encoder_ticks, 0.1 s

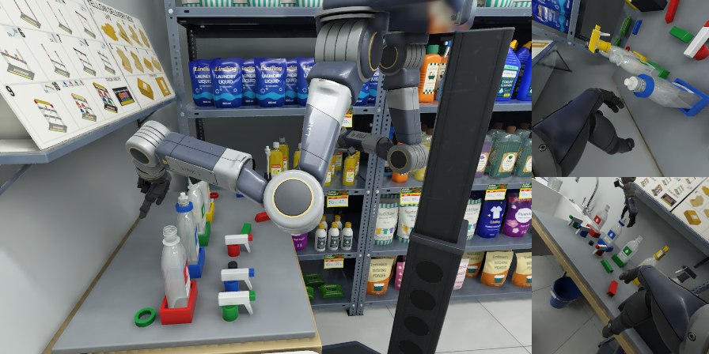R joints 26 -11 0 98 57 -90 -94, 340 -136 145, 14 32 -94, 38 86 35, 96, tips 14 -9 124, 24 102 126, 6 102 125, -10 40 66, -21 39 60. L joints 87 41 -70 87 69 -67 -83, 489 414 236, 37 24 -90, -56 83 -1, 61, tips 15 -8 125, 24 -85 125, 6 -84 126, -10 -40 66, -22 -39 59. Torso joints 826. Base. Camera -134 768 563, 55 -75 -36, -81 -59 -1
2343,1918,2045,3165,2700,1025,980,96,14,-9,124,24,102,126,6,102,125,-10,40,66,-21,39,60,3036,2518,1256,3037,2828,1289,1109,61,15,-8,125,24,-85,125,6,-84,126,-10,-40,66,-22,-39,59,826,0,0,2048

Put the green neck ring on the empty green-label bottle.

2343,1918,2045,3168,2700,1023,983,96,15,-9,124,24,103,125,6,102,125,-10,40,66,-21,39,60,3048,2532,1269,2946,2863,1267,1080,61,15,-8,125,24,-85,125,6,-84,126,-10,-40,66,-21,-39,59,825,0,0,2048
